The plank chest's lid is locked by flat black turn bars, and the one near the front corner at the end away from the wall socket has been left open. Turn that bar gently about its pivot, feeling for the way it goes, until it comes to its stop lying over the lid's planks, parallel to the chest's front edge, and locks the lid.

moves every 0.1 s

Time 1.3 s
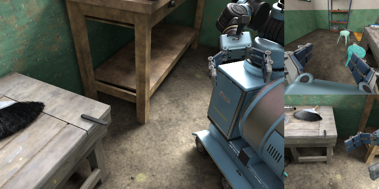C539 R570590370488531406405523520120

R501500499500500500487
R495502501501501500500
R486506505502503500474
R477511509502505500500
R470515513503506500486
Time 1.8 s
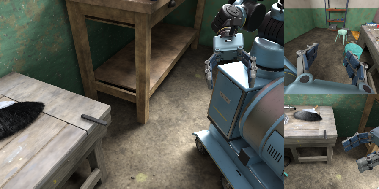C539 R563593373483533407406522525091

R463517516504508501500
R458519517505509501483
R456521518506509500500
R456522518506510500483
R456522518505510501500
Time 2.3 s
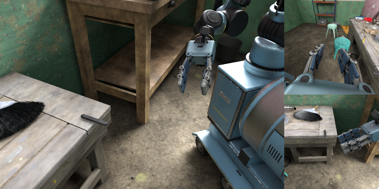C539 R540604383468540414411519542052

R455522518505510501484
R455522518506510500500
R456523517506510500485
R456523517506510501500
R455523516506510501485
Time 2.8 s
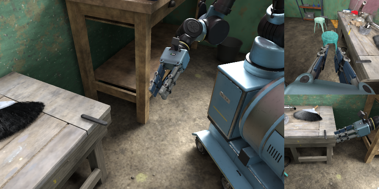C539 R518615393455546423418514556027

R455524515506510500500
R455525515505511500484
R456525515505511501500
R456525513506510501500
R456526512506510500500
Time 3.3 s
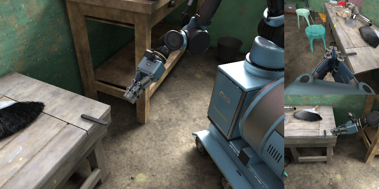C539 R491630402441553439431507572000

R456528511505510500500
R460527508505509501500
R464525505505508501500
R472520503504507500500
R479516501503506500500
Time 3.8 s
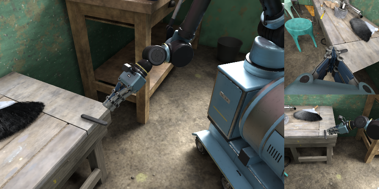C539 R472644406433556451442501581000

R488510499
R495504498501502500500
R499500499501501500500
hold
hold
hold
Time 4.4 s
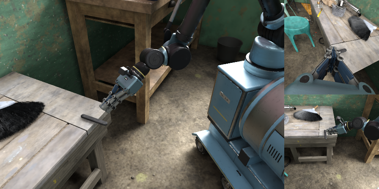C539 R470646406432557454444500583000

hold
R501499498
hold
hold
R500501499
R498506500
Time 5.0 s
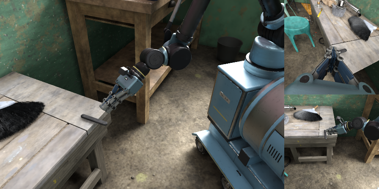C539 R470646405432557454444500583000

R496511502
R494517504
R492521504
R490518499
R491511493
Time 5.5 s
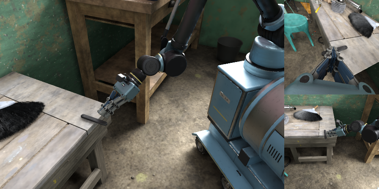C539 R466655407432557454444500583000

R493504487
R494500485
R493499484
R492499483
R490499482
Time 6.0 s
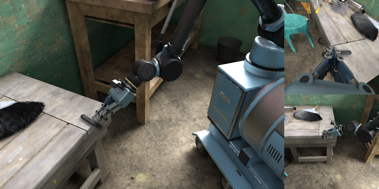C539 R462655399432557454444500583000

R489499483
R487500485
R486500487
R485500488
R484499489
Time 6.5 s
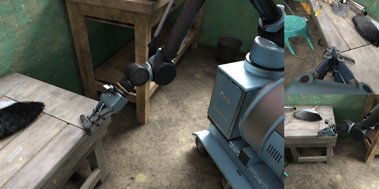C539 R455655392432557454444500583000

R483499490
R482500492
R482500494
R482499496
R483500498
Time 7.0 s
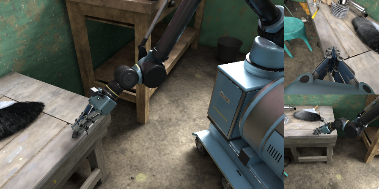C539 R445655388432557454444500583000

R484500499
R488500499
R491499500
R493499500
R495500500
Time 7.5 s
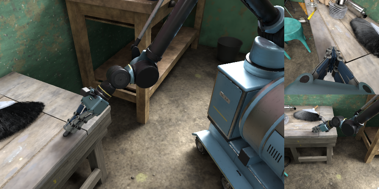C539 R438655388432557454444500583000

R497500500
R497500501
hold
hold
R504496501
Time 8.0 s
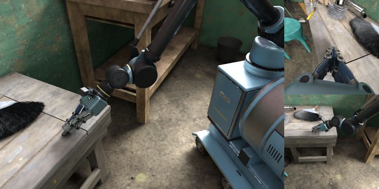C539 R437655388432557454444500583000

R509491503500500500518
R515485506
R519480509500500500540
R522474512500500501540
R523471515500500501540
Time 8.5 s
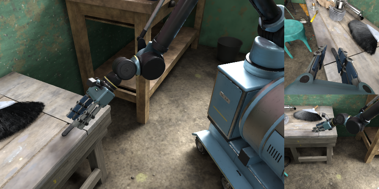C539 R446647393432557454444500583054

R523470517501500500540
R522472516501500500540
R519476513500500500540
R514481511
R510486507
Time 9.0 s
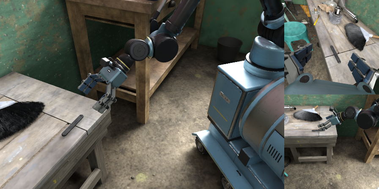C539 R456633401432557454444500583120

R507491504
R503496502
hold
hold
hold
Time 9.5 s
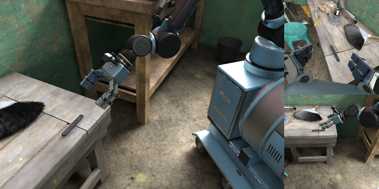C539 R458630403432557454444500583120

hold
hold
hold
hold
hold
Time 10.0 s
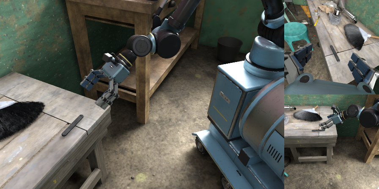C539 R458631403432557454444500583120

done
